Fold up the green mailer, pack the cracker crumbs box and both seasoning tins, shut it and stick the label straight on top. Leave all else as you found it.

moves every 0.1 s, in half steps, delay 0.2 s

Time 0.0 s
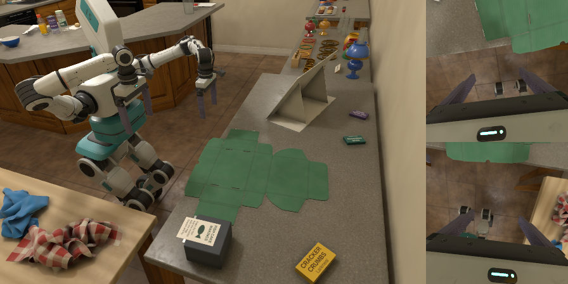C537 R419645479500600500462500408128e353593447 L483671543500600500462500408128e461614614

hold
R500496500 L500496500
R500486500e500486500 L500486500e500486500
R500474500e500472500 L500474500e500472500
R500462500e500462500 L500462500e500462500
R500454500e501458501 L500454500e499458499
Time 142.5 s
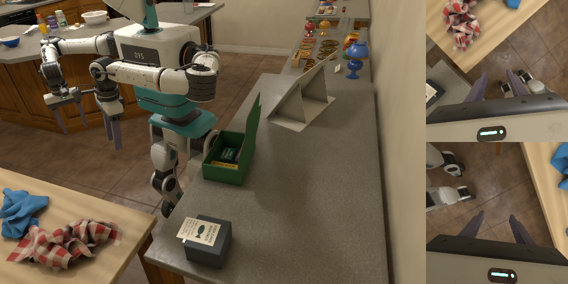C537 R336662506500600500412500452073e309593578 L398642443486599498446494584056e474582416

B520499451
B517499460
B513500469
B509500478
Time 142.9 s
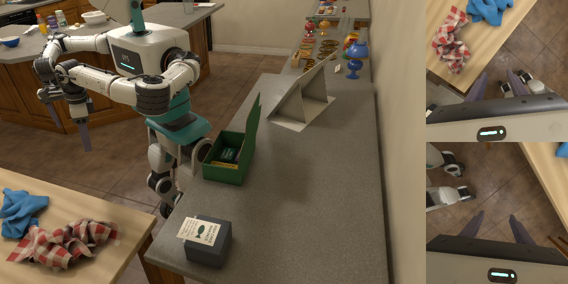C537 R326662515500600500406500466073e310593589 L378642444486599500459494591056e453582408

R503500499 L503498499 B505500488
R501500498 L503500499 B502500498
B502500508
B505500518
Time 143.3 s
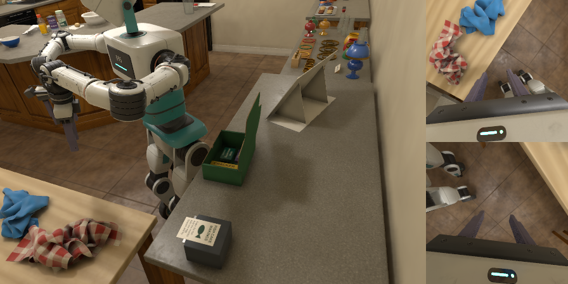C537 R322662520500600500404500473073e311593595 L368642445486599501466494594056e441582404

B509500527
R499500497 L499500497 B513500536
L501500498 B516501544
R501500498 B518501552
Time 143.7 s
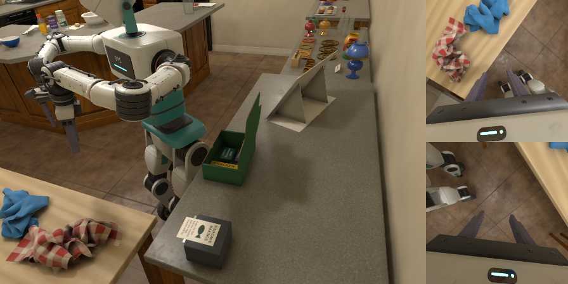C537 R321662513500600500405500468073e306593587 L371641441486599500461494592056e446582403

B520501559
R501500498 B523501565
L501500498 B525502570
B526502574
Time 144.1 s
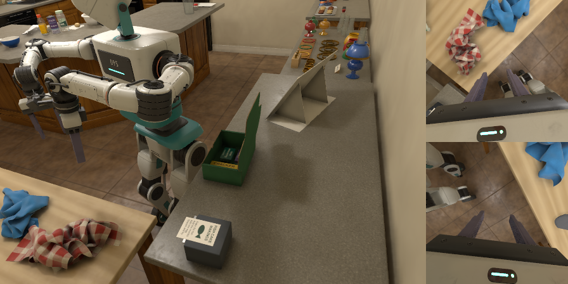C537 R320662490500600500411500454073e294593561 L381641427486599498447494585056e460582401

R501500498 B526502577
L502500501 B527502579
B527502580
B527502579
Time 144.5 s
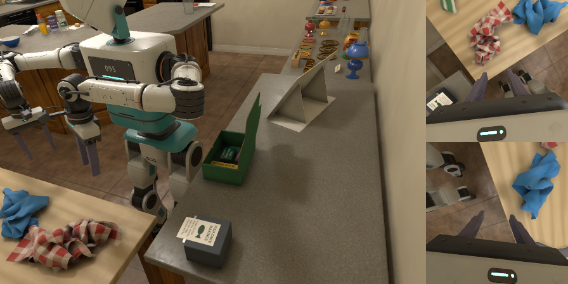C537 R324662457500600500424500435073e283593520 L398641409487599495430494571056e482582402

B526502577
B525502574
B524502571
B523501566
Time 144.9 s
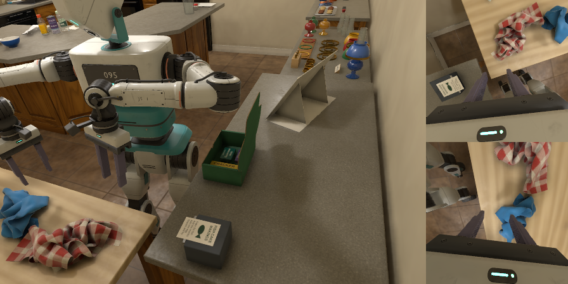C537 R339662421500600500444500417073e284593465 L424641395488599492413494549056e508582411

B521501559
R498500501 L498500501 B518501552
B515501545
B512500536
